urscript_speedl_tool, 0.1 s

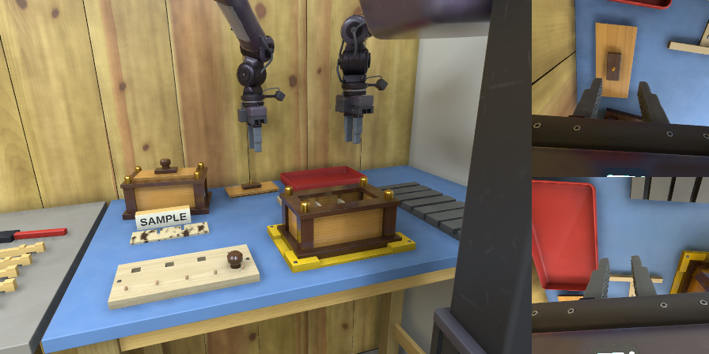R 239 181 939, 0 100 0, 39 0 -92, 27. L -40 203 990, 0 100 0, 31 0 -95, 44. Base. Camera 351, -1 29 96, 100 4 0

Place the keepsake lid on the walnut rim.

speedl(in_tool([0.005, -0.001, 0.004, 0.00, 0.00, 0.00]), a=5) # right
rq_move(193) # right
speedl(in_tool([0.000, -0.037, 0.235, 0.00, 0.00, 0.00]), a=5) # left
rq_move(152) # left
set_base([0.000, 0.000, 0.00])
